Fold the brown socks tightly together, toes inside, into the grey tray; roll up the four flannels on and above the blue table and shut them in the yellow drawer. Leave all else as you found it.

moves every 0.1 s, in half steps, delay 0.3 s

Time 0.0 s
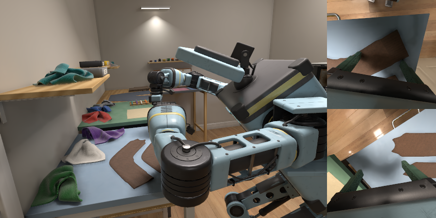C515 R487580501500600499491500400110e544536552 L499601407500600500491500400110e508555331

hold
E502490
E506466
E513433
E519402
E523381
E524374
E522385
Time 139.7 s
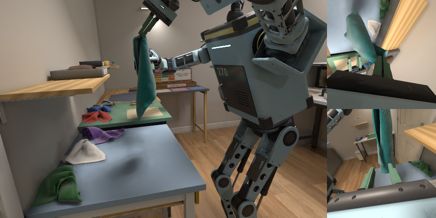C515 R482514460519532407402500480038e505514580 L480480430433572517426438474003e551462355

R507506467
R508510469
R508512471500500500500
R506514471
R505514477
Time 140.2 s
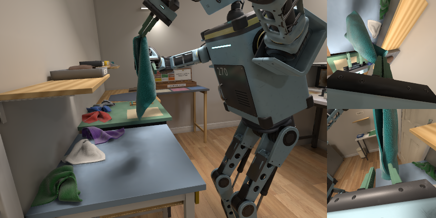C515 R484515451522536409403500477038e500511572 L480481430433572517426438474003e551462355

R503512484
R502506492
hold
hold
hold
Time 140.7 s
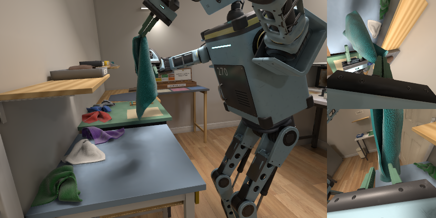C515 R486518445522536409403501477038e498513567 L480480430433572517426438474003e551462355

hold
hold
hold
hold
hold
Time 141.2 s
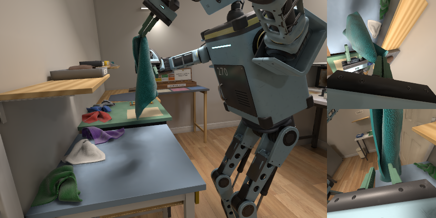C515 R486518445522536409403500477038e498513567 L480480430433572517426438474003e551462355

hold
hold
hold
hold
hold
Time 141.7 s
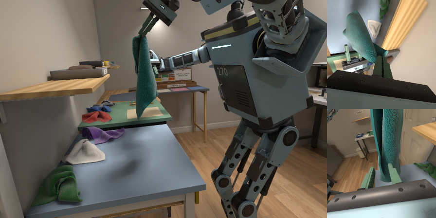C515 R486518445522536409403500477038e498513567 L480480430433572517426438474003e551462355

hold
hold
hold
hold
hold
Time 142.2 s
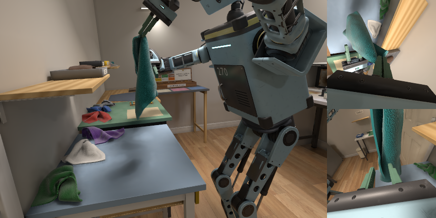C515 R486518445522536409403500477038e498513567 L480480430433572517426438474003e551462355

hold
hold
hold
hold
hold
R500500500500500500495
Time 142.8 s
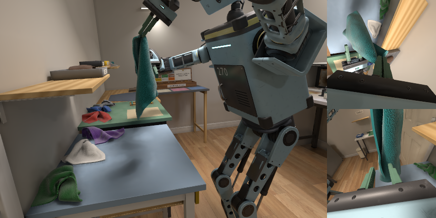C515 R486518445522536409403500477038e498513567 L480480430433572517426438474003e551462355

hold
R500500500500500498492
hold
R500500498500500500493
hold
R500502498500500500492
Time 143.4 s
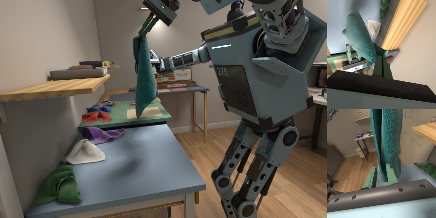C515 R486518445522536409403501477026e498513567 L480480430433572517426438474003e551462355

R500502498
R500502498500500500495
R500500498
R500500498
hold
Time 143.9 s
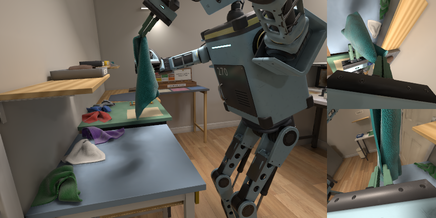C515 R486518444522536409403501477011e498513567 L480480430433572517426438474003e551462355

hold
hold
hold
hold
hold
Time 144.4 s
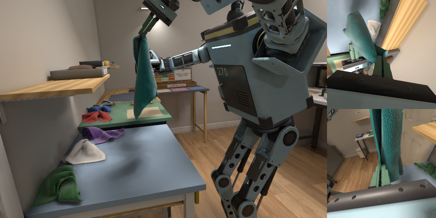C515 R486518444522536409403501477004e498513566 L480480430433572517426438474003e551462355

hold
hold
hold
hold
hold
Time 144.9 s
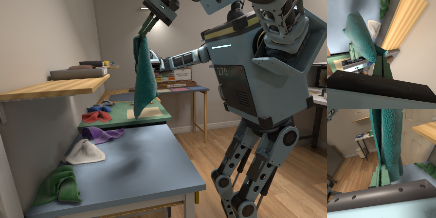C515 R486518444522536409403501477004e498513566 L480480430433572517426438474003e551462355

hold
hold
hold
hold
hold
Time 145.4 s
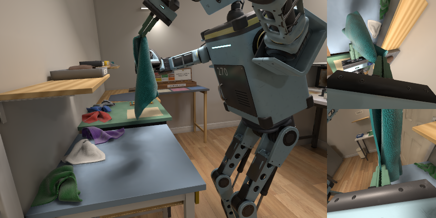C515 R486518444522536409403501477004e498513566 L480480430433572517426438474003e551462355

hold
hold
hold
hold
hold
hold
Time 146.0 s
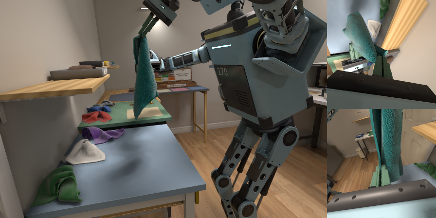C515 R486518444522536409403501477004e498513566 L480480430433572517426438474003e551462355

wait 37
R501500506506500501500 L502502500500500498500
R499498514511502504500 L504504501499500496500
R497494522515504507500 L506506499498500491500
R498492530518504510500 L508510500496500489500
R497490532522504511500 L510512502496500489500
R498490530522504511500 L510512502496500489500
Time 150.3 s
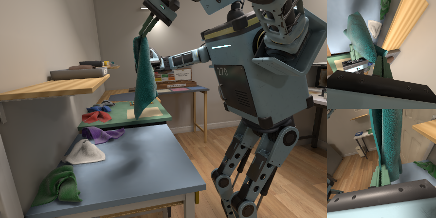C515 R486518446521541411403500478004e497508568 L480481430435574516425439474003e550462355

R498488530522502511500 L510512500496500489500
R498488530522502511500 L510514500496500489500
R496486530522504511500e502452509 L510514502498500489500
R496486530522504511500 L510516502499500487500
R498484530520504510500 L512518502497500487500
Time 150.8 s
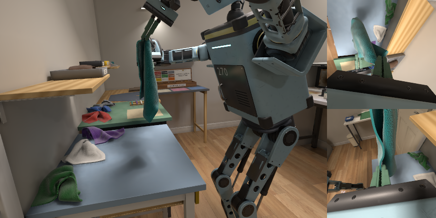C515 R485515455513560421402495480003e497497572 L483484430442581513419446476003e549461357

R498484530520504510500 L512522502497500487500
R496482530522504513500 L511520504496500489500
R496482528522502511500 L511520504496500489500
R497482526522502511500 L509520504496500489500
R497482524522504511500 L509520504496500489500
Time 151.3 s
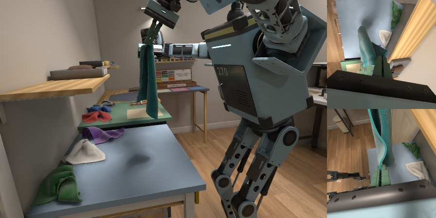C515 R484511462504574433402489482003e498487573 L485489431451586511414454477003e547461358

R499482522520504510500 L509520508499502487500
R499482522520504510500 L510518510499502487500
R498482520522504511500 L510518510496500489500
R498482518522502511500 L510518512496500489500
R498482518522502511500 L507520514496500489500
